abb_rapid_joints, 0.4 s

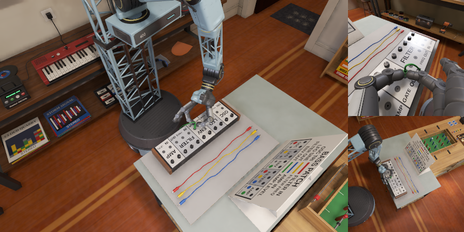R joints 12 61 19 124 -108 69 -94, 594 -161 892, 23 -76 -61, -95 -31 3, 4, tips 0 -16 159, 30 94 177, 0 11 161, -30 94 176. Torso joints 660. Base. Camera 941 -616 1787, -42 39 -82, 74 67 -6
MoveAbsJ [11.7,61.3,18.7,123.6,-107.7,69.2,-94.5], vmax, fine, tool0;
g_MoveTo 3.8;
Set_thumb [0.0,-16.3,158.6];
Set_index [30.3,94.1,176.5];
Set_middle [0.0,10.9,160.6];
Set_ring [-30.3,94.2,176.3];
Set_torso [660.0];
Set_base [0.0,0.0,0.0];

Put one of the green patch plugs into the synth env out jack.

MoveAbsJ [11.6,61.6,18.6,123.5,-107.8,69.2,-94.3], vmax, fine, tool0;
g_MoveTo 0.0;
Set_thumb [0.0,-1.3,149.1];
Set_index [30.3,93.6,176.6];
Set_middle [0.0,-12.6,144.5];
Set_ring [-30.3,93.3,176.5];
